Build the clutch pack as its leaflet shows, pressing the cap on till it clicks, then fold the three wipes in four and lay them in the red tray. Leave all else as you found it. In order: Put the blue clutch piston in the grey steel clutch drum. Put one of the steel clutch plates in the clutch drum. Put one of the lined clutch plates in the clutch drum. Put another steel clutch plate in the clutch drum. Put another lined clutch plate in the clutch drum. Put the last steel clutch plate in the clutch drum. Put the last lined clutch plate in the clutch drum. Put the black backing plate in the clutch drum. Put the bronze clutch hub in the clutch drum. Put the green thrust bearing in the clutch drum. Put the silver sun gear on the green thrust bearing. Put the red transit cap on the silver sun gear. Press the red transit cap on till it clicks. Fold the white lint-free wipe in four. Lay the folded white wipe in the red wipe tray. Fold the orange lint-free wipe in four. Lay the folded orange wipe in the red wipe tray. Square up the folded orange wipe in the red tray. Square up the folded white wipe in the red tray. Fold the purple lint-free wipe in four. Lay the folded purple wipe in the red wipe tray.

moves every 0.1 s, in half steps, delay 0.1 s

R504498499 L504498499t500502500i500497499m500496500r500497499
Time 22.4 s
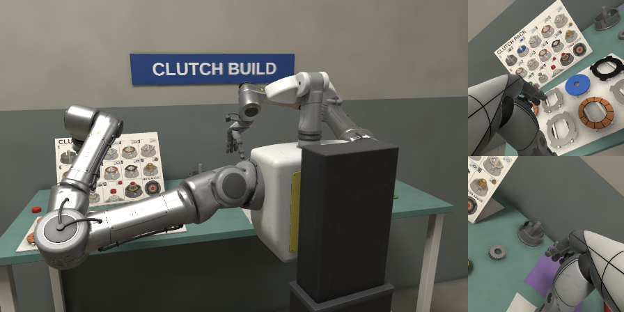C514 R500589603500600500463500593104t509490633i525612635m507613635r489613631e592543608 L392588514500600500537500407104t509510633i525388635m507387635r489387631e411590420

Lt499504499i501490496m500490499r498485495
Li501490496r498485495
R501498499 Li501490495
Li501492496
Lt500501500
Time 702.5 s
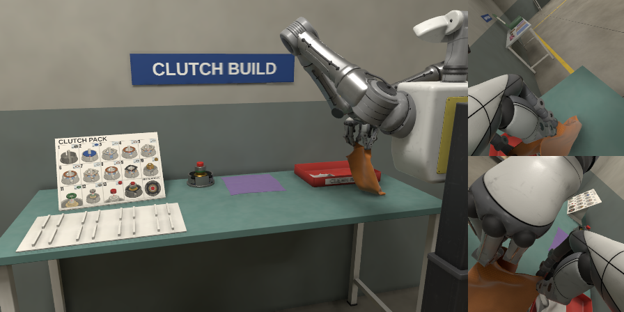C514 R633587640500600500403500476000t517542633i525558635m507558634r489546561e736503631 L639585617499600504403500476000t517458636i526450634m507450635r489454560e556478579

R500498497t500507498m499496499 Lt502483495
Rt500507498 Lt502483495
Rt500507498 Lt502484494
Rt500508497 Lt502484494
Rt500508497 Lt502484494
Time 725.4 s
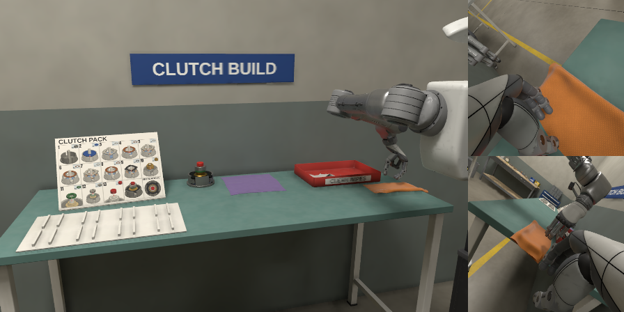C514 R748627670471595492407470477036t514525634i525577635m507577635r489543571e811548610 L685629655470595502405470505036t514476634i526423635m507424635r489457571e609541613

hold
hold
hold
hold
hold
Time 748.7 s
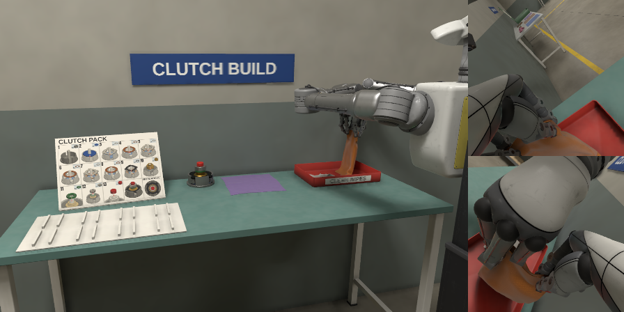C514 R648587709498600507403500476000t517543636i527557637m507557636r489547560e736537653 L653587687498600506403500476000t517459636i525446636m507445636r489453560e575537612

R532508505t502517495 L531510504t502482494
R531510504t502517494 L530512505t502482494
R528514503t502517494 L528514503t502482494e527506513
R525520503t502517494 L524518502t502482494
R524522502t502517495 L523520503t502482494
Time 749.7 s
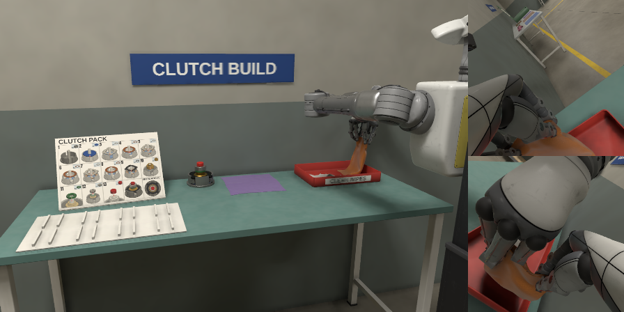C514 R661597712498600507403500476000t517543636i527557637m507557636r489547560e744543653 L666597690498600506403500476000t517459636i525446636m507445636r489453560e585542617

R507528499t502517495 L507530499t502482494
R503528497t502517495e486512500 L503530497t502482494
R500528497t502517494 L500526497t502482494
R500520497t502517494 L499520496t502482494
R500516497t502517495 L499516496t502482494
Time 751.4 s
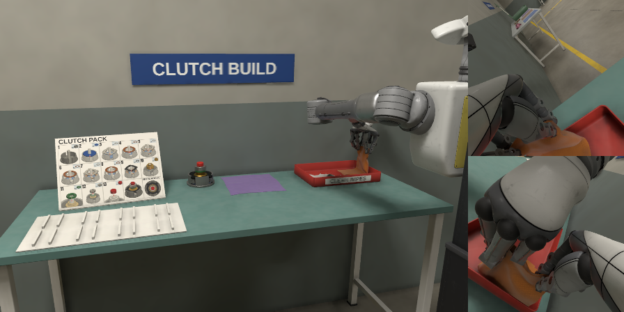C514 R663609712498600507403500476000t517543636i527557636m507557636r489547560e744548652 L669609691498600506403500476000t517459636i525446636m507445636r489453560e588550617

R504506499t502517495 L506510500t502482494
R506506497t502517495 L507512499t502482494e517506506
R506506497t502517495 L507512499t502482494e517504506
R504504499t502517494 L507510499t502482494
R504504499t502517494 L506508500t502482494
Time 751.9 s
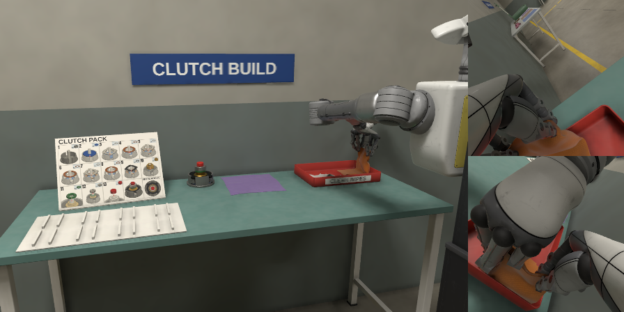C514 R664611713498600507403500476000t517543636i527557637m507557636r489547560e744549652 L671612691498600506403500476000t517459636i525446636m507445636r489453560e590551618

Rt502517494 L503506500t502482494
R501500499t502517495 L501502499t502482494
Rt502517495 L500500497t502482494
Rt502517495 Lt502482494
Rt502517495 Lt502482494
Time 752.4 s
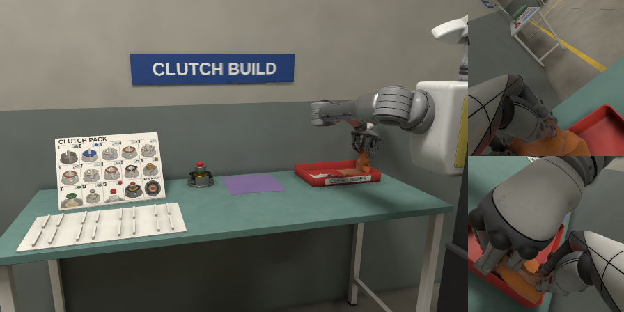C514 R665612713498600507403500476000t517543636i527557637m507557636r489547560e744550652 L672614692498600507403500476000t517459636i525446636m507445636r489453560e592552618

Rt502517494 Lt502482494
Rt502517494 Lt502482494
R499498496t502517494 L499498496t502482494
R494496494t502517495 L496496496t502482494
R490496493500500497500t502517495 L490496496501500499500t502482494
R486496494502500496500t502517495 L486496494500500497500t502482494
R482496493502500496500t502517495 L480494491502500496500t502482494
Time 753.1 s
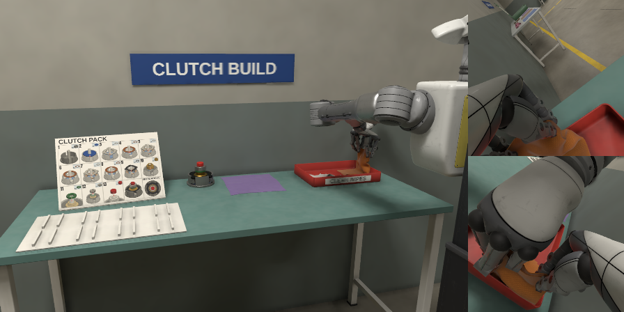C514 R663611713499600507403501476000t517543636i527557637m507557636r489547560e742549652 L670614692499600507403501476000t517459636i526446636m507445636r489453560e590552617

R478496491502500496500t502517495 L476494490502500496500t502482494
R473498489503500494500t502517494 L472494491502500496500t502482494
R471498489503500494500t502517494 L472494491500500494500t502482494
R472502491503500494500t502517494 L469496491500500494500t502482494
R473506489504500493500t502517495 L471500489500500494500t502482494
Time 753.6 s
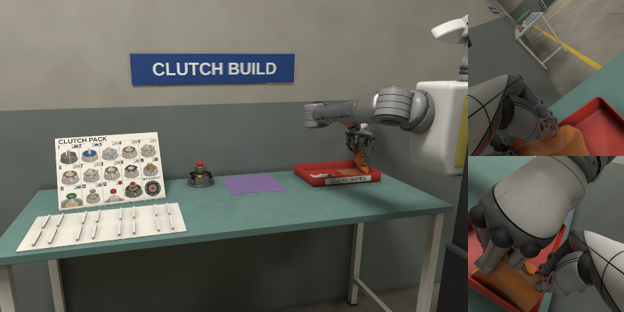C514 R656612712504600508403506476000t517543636i527557636m507557636r489547560e736549652 L663613690504600508403505476000t517459636i525446636m507445636r489453560e582553614

R475510491504500493500t502517495 L471504489500500494500t502482494
R475512491503500494500t502517495 L472506491503500494500t502482494
R478514491502500493500t502517495 L472510491503500494500t502482494
R478514491503500494500t502517494 L473512492502500493500t502482494
R479514492503500494500t502517494 L475514491500500494500t502482494e488512490
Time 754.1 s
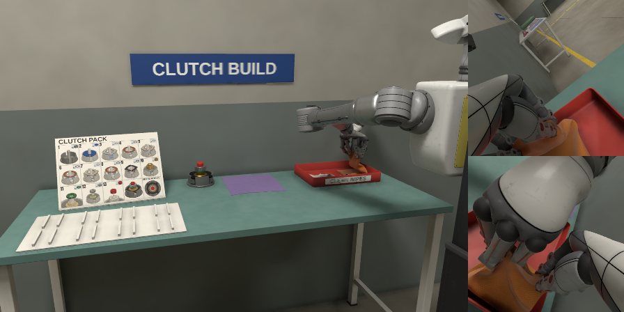C514 R650616710510599510404513476000t517543636i527557637m507557636r489547560e729550652 L656615688509599509403511476000t517459636i525446636m507445636r489453560e576557609

R480516491503500494500t502517494e459502495 L476514492500500494500t502482494
R482518493503500494500t502517495 L478514491502500496500t502482494
R483520494503500494500t502517495 L478518491503500494500t502482494
R486522494t502517495 L479518492502500493500t502482494
R487522493503500497500t502517495 L480520494500500494500t502482494
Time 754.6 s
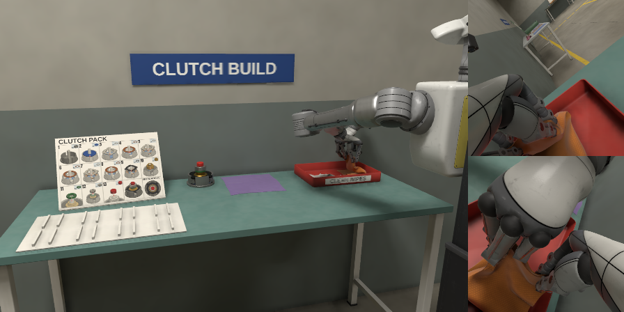C514 R645621709515598512404517476000t517543636i527557637m507557636r489547560e722550651 L650620687514598511404516477000t517459636i525446636m507445636r489453560e572560606

R490522493503500494500t502517494 L485522493502500496500t502482494
R492524494t502517494 L486522491502500496500t502482494
R493524496503500497500t502517495 L487524493502500496500t502482494
R494524494503500497500t502517495 L489524494502500496500t502482494
R497524494502500496500t502517495 L492524494502500496500t502482494
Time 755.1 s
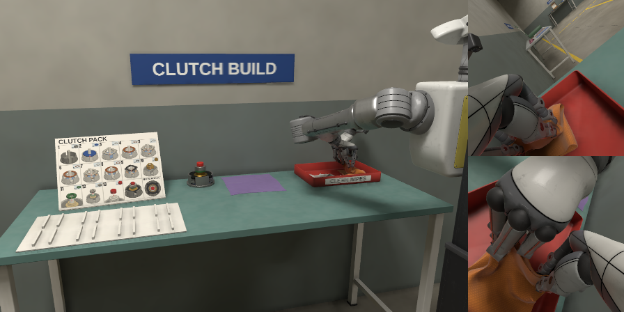C514 R642628709519597513405521477000t517543636i527557637m507557636r489547560e714554648 L645627686519597512405521477000t517459636i525446636m507445636r489453560e570567602

R497522494502500496500t502517494 L493522493t502482494
R497518494t502517494 L494520494500500497500t502482494
R499512496t502517495 L497514494t502482494
R503508497501498499500t502517495 L497508494t502482494
R503504494t502517495 L499504496500500500500t502482494
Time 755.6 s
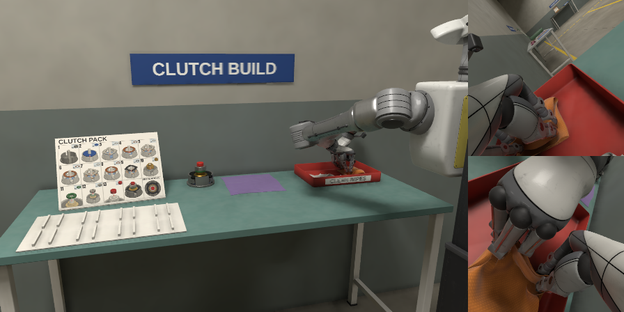C514 R641633708521597513406523477000t517543636i527557637m507557636r489547560e710556646 L644632686521597512406524477000t517459636i525446636m507445636r489453560e570570600

R504500496503500500500t502517494 Lt502482494
Rt502517494 Lt502482494
Rt502517494 Lt502482494
Rt502517495 Lt502482494
Rt502517495 Lt502483495
Rt501510496i498496498m500498498r500499502 Lt501489496i500501499m499502497r500501502
R504496496t499495498i500511501m500509499r500499505 L502496496t499503498i501489501m500490499r500501505
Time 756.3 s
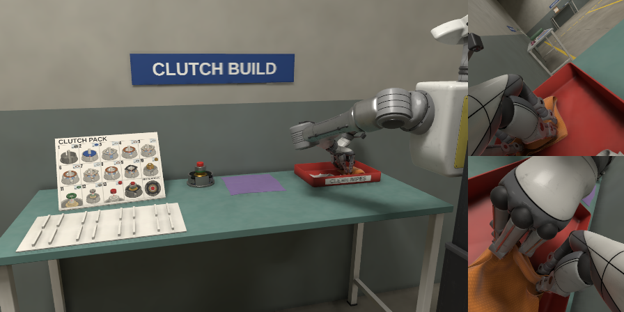C514 R641633708521597514406524477000t517543636i527557637m507557636r489547560e709557646 L643632686522597512406524477000t517459636i525446636m507445636r489453560e570571600

R502496496t498484498i500516500m500517499r500496508 L499494496t498513498i500485500m500481499r500504508
R500494494t497482499i499518500m500518500r500499506 L499494496t497516499i500480500m500481500r500503507
R499492493i499511498m500511500r500499506 L497494497i500485499r500501506
R499492493i499504499r500500504 L497496497t499505500m500496500
Rt500499500 L497496497
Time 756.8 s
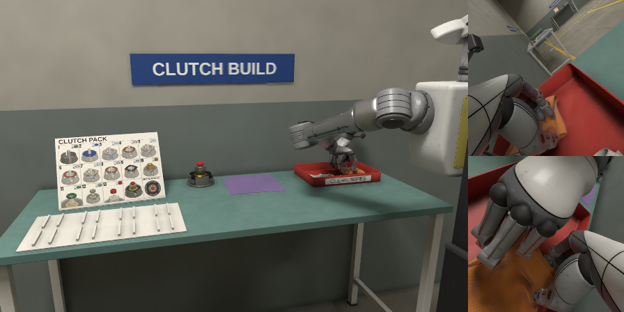C514 R640633708521597514406524477033t515526634i526576636m507576635r489544570e708556646 L642631685522597512406524477033t515474634i526425636m507424635r489457570e569571599

R500494494 L499496496
R500496494 L499496496
R499496493 L497496497
R497496491 L496496496i500501500
R497496491 L494498497
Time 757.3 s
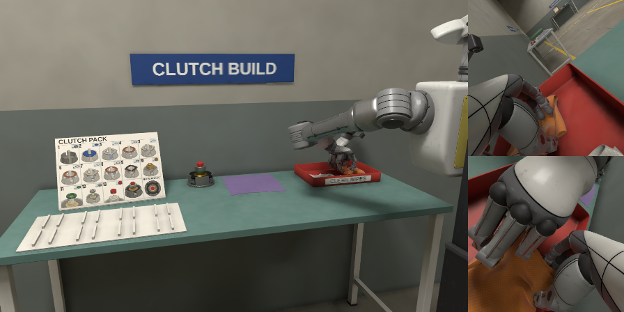C514 R639633708521597514406524477034t515526634i526576636m507576635r489544572e707556646 L642631685522597512406524477034t514474634i526424635m507424635r489456571e568570599

R497498491 L493498496
R497496491 L493498496
R495496491 L492498494
R493494493 L490496496e499496499
R492492491 L489492494e496492498
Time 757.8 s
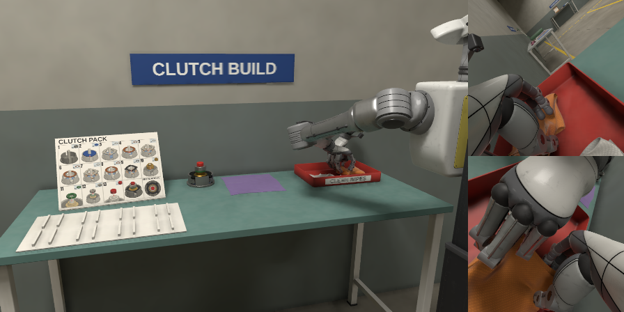C514 R637632708521597514406524477034t515526634i526576636m507576635r489544572e705556645 L639631685522597512406524477034t514474634i526425635m507424635r489456571e567570598

R490488490 L487488493
R490480490500500503500 L486482494500500503500
R492472491498500504500 L486474494500500506500
R493462487497500508500 L490464490497500508500
R496454482497500511500e536480518 L493456484497500511500
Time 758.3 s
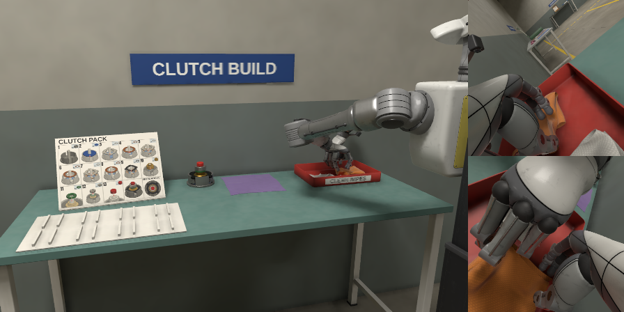C514 R633629707520597513405522477034t515526634i526576636m507576635r489544572e702555644 L635628684520597512405522477034t514474634i526425635m507424635r489456571e563567597

R499446479497500514500 L495448480497500514500
R498440477495500515500 L495442477495500515500
R498438477494500517500 L495438477495500515500e488442508
R498440480494500517500 L493440479495500515500e493444510
R499448484494500514500 L496448482497500514500
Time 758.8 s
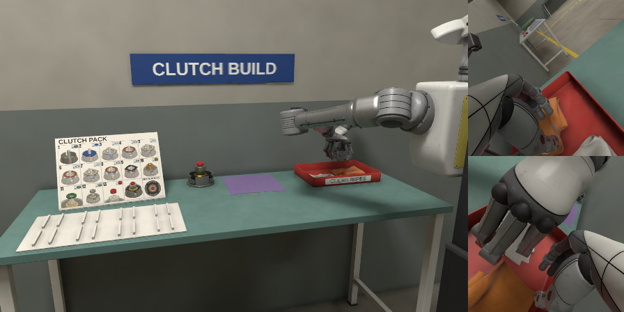C514 R630615702508599510403510476034t515526634i526576636m507576635r489544572e716549650 L632614679508599509403510476034t514474634i526425635m507424635r489456571e558554597

R499460487494500511500 L499460484497500511500
R499476490 L499476490
hold
hold
hold
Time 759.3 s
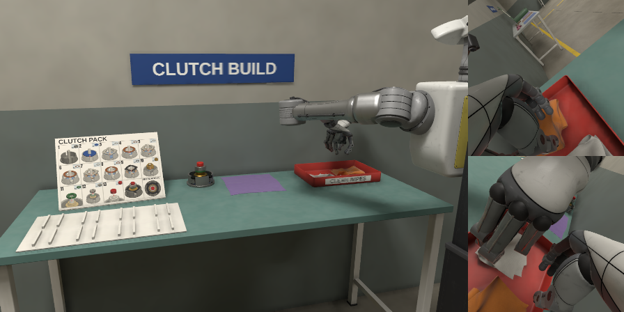C514 R629607700500600507403502476034t515526634i526576636m507576635r489544572e721547651 L631606676500600507403502476034t514474634i526425635m507424635r489456571e556547597

hold
hold
R506498497 L504498499
R507498496 L504498499
L504496499
hold
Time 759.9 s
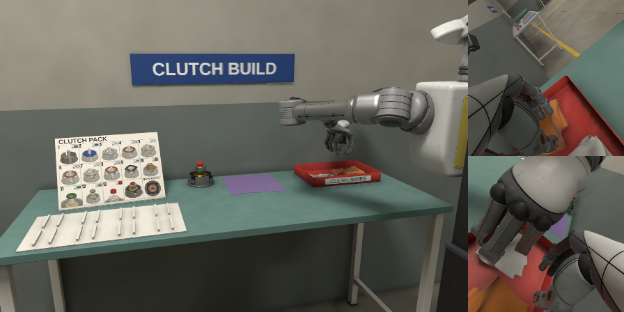C514 R630607700500600507403502476034t515526634i526576636m507576635r489544572e722547651 L631606676500600507403502476034t514474634i526425635m507424635r489456571e557547597

hold
hold
R504502499500500503500 L503502500500500503500
R504506502500500506500 L506508503498500504500
R507514504498502507500 L511516509498500507500
R510522507498500510500 L514522514500500508500
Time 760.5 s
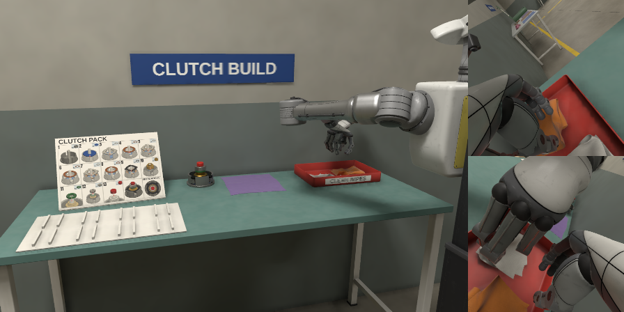C514 R630608700498600507403500476034t515526634i526576636m507576635r489544572e723548651 L631607676498600507403500476034t514474634i526425635m507424635r489456571e558547598

R511528509500500511500 L517528517500500511500
R512534510498500513500 L517532520500500514500
R512534510497500514500 L519534520498500516500
R514534512497500514500 L517534520500500514500
R514534512498500513500 L517532520500500514500
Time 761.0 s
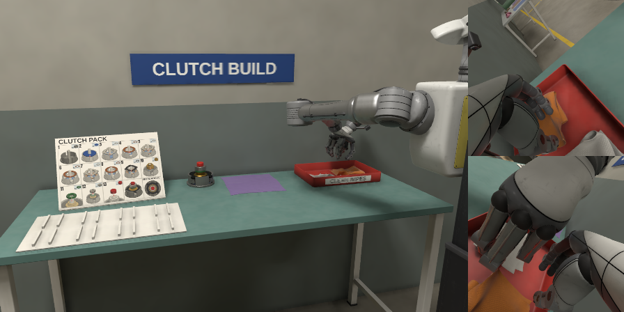C514 R632617704486599504404488476034t515526634i526576636m507576635r489544572e724558649 L635616682487599505404488476034t514474634i526425635m507424635r489456571e568550606

R512534510498500513500 L517534520500500514500
R511534509498502513500 L517534520500500514500
R511534512498502513500 L517536517500502514500
R510536507498500510500 L515536513501502510500
R510534502500500506500 L511538506501500507500e535514516
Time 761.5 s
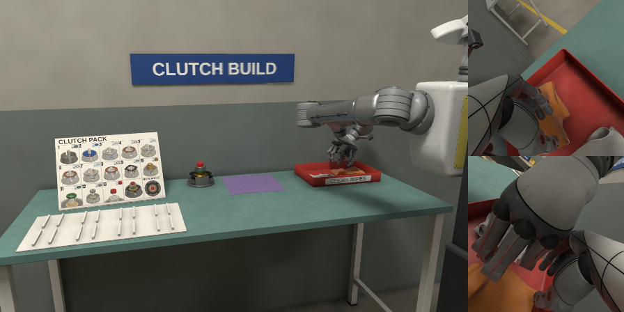C514 R634626707476597502405477477034t515526634i526576636m507576635r489544572e721564647 L638625688476597504405477477034t514474634i526425635m507424635r489456571e577552612

R507530496500500503500 L506536500
R506526494501500501500 L504530496
R504518493 L504522493
R504508493 L503512497
R507500493 L503506497
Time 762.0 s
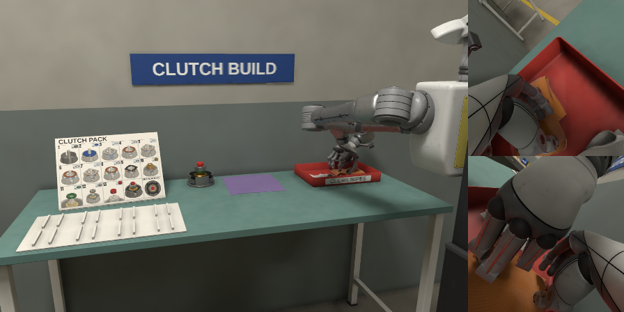C514 R635635709473596502406474477033t515527634i526576636m507576635r489544572e712566644 L640634689473596504406474477034t514474634i526425635m507424635r489456571e582556613

R509500492 L506502497i500499500
R512500492t500498501 L509500497
R514498492 L510498499
R519498493t499495501 L514498497i500498501
R520498495t499494501 L517498498
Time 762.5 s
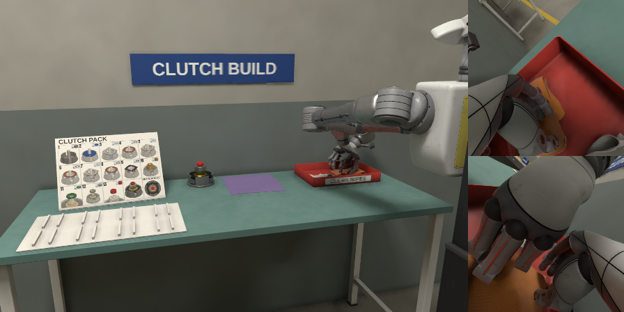C514 R637635709473596502406474476031t515529634i526576636m507576635r489544572e716567645 L641634689473596504406474477034t514474634i526425635m507424635r489456571e583557614

R520498495 L517498498
R518498496t499494501e503494503 L516498499
R518498496t499493501e503494503 L514498497
R517498495e503498500 L514500497
R517498495e501502499 L513498499i500499500
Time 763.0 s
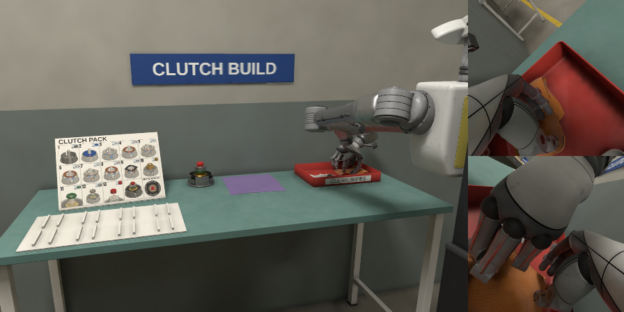C514 R640635710473596502406474476033t515526634i526576636m507576635r489544572e720567646 L646634689473596504406474477034t514474634i526424636m507424635r489456571e586557615

R514498495t499495500e497500500 L511498497
R510500493
hold
hold
R503498494t499497500
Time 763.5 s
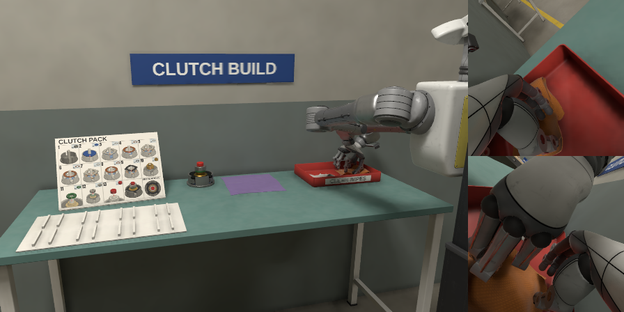C514 R642635710473596502406474476035t514524634i526576636m507576635r489544572e722567646 L647634688473596504406474477034t514474634i525424636m507424635r489456571e586557615

hold
hold
Rt500498500
Li500499500
L499500499
Rt500499501
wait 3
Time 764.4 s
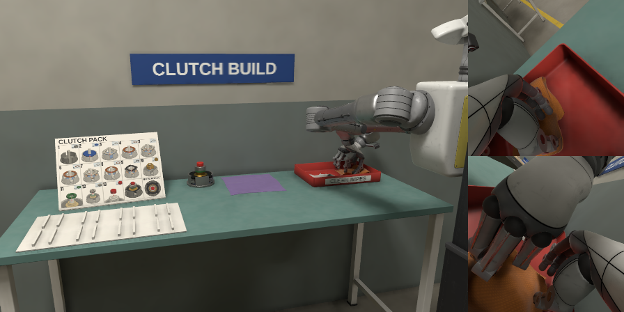C514 R642635710473596502406474477034t514525634i526576636m507576635r489544572e722567646 L647635689473596504406474477034t514474634i525424635m507424635r489456571e586557615

L500496497500498500500t501497500i500503500m500503500
R502494493500500497500t500499500 L500492494500496500500t501495500i500505500m500505500
R502490493502500496500 L502484493501492499500i500505500m500505500
R502486493503500494500 L502476490501486499500t501496500i500505500m500505500
R502484493503500492500t500501500 L502470487501482499500t500497499i500502499m500502499
R499482493503500489500 L503470486503478497500t500493498i500504499m499503499r500500497
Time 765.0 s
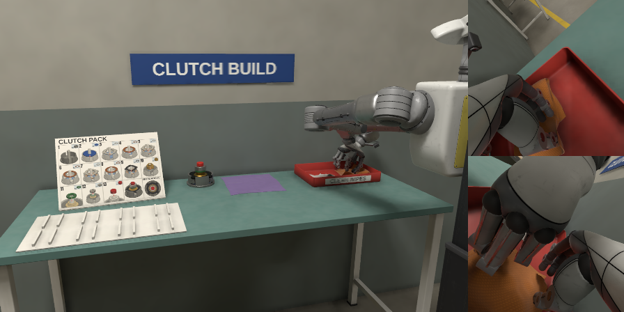C514 R643634710477597503405478476035t514524634i526576636m507576635r489544572e724566647 L647631687473596503408475469022t515469634i525430636m507430635r489456571e583555614

R499484493503500489500 L505474485503472494500t501490498i499505499m499504499
R499488493504500490500 L503480486503468494500t499503501i500499501m500500501r500500501
R500492494504500490500 L506488486503466494500t499504502i500498501
R500492497503502492500 L506492486503466494500e488510490
R499494496502502490500 L507496485504466496500e490514490
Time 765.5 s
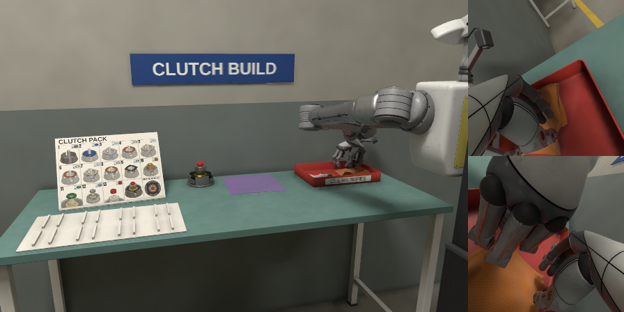C514 R642632709485599506404487476034t514526634i526576636m507576635r489544572e725564648 L648626685477597499418480447018t516466634i525432635m507432635r489456571e578555611

R497494494503500489500 L507496485504466496500e492514491
R499496493504500490500 L505498485503466494500e495522491
R500496494504500490500 L505498485503466494500e496526490
R500496497503500489500 L506498486504464496500
R499496496503500489500 L507498487504466496500
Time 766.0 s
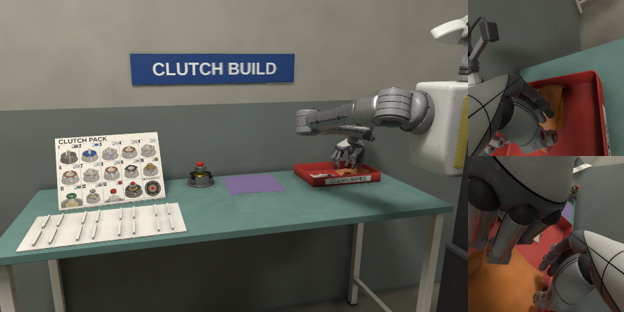C514 R642631709496600509403498476034t514526634i526576636m507576635r489544572e722560648 L650625681483598495440486421020t516467635i525431636m507431635r489456572e575561608

R500498494504500490500 L507500487504466496500
R500498494504500490500 L506502489504466496500
R499498496503500489500 L507504490504466496500
R497498494503500489500 L507506493503466494500
R500500494503500489500 L507508496503466494500
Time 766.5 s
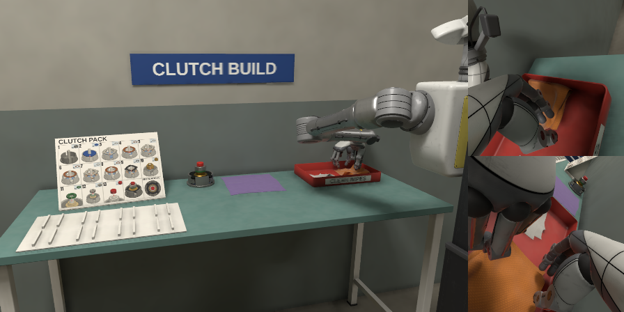C514 R642631710506599511403508476034t514526634i526576636m507576635r489544572e718558648 L652626678490599494468491406020t516467635i525431636m507431635r489456572e576569605

R500500494504500490500 L506510497504466496500
R499500496504500490500 L507512499504466496500e524524502
R499500496503500489500 L508514503504466496500
R499502493502500490500 L507516504503466497500
R500506494503500492500 L508518503503466497500
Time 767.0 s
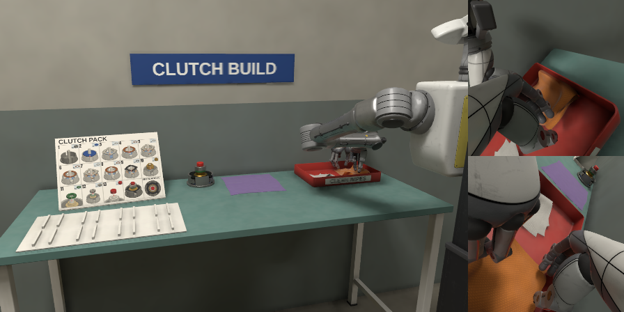C514 R642632710515598514405518477034t514526634i526576636m507576635r489544572e713557647 L654630679497600495499495400020t516467635i525431636m507431635r489456572e582576605

R502512496504500493500 L507516504504468496500
R503516494502500496500 L506512503504474496500
R502514493 L504506502503482497500
R502508493 L503504500500490500500
L501502499501496501500
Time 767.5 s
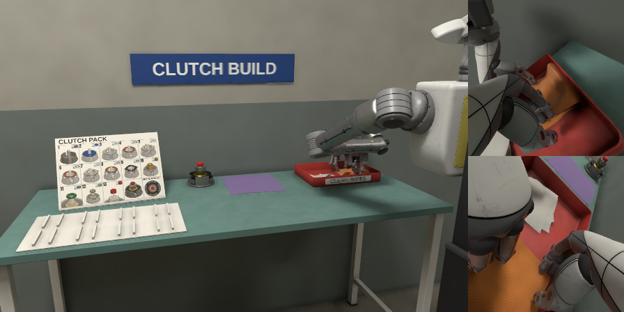C514 R641635710519597515405522477033t514526634i526574635m507576635r489544572e709558645 L655633680501600497522497402020t516467635i525431636m507431635r489456572e587581605

Ri500502500 L501500499501498501500
Ri500503500 L501500499
hold
Ri500504501
hold
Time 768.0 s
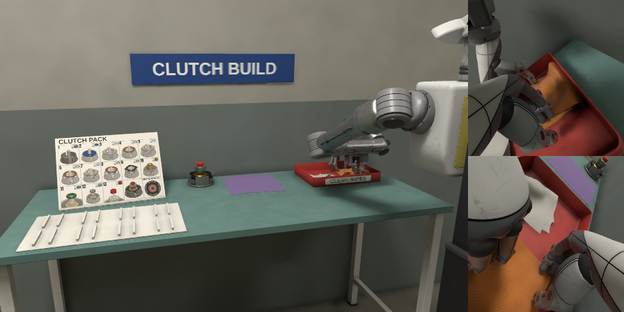C514 R641636709519597515405522477033t514526634i525574635m507576635r489544572e708558645 L655633680501600497524497403020t516467635i525431636m507431635r489456572e588582605

R504502496i501504501 L500502497
Ri501504501 L502508496
L502512493
L502512496
Ri501505502 L501510499
L501506499
